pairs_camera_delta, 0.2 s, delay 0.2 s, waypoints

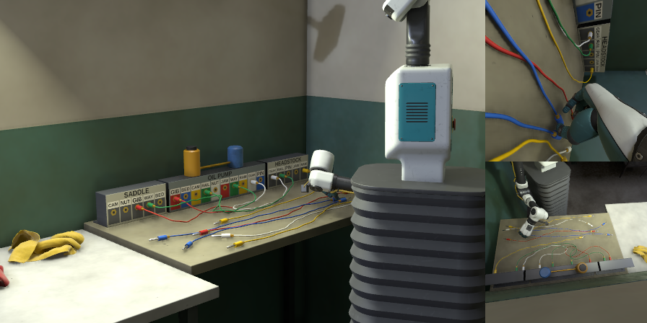R 321 123 2412, 60 65 46, -48 -17 86, 12, tips 15 28 124, 15 66 126, 6 43 74, -10 40 66, -21 39 60. Base. Camera 1442, -1 -98 -20

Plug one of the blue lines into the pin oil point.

position x=+0 y=+12 z=+2 rotation rx=+0.1 ry=-0.2 rz=+0.1 grip=-6 thumb thumb_x=+0 thumb_y=+4 thumb_z=+0 index index_x=+0 index_y=-5 index_z=+0 middle middle_x=+0 middle_y=+0 middle_z=+0 ring ring_x=+0 ring_y=+0 ring_z=-1 little little_x=+0 little_y=+0 little_z=+0 | base forward=+0 left=+0 turn_left=+0.0
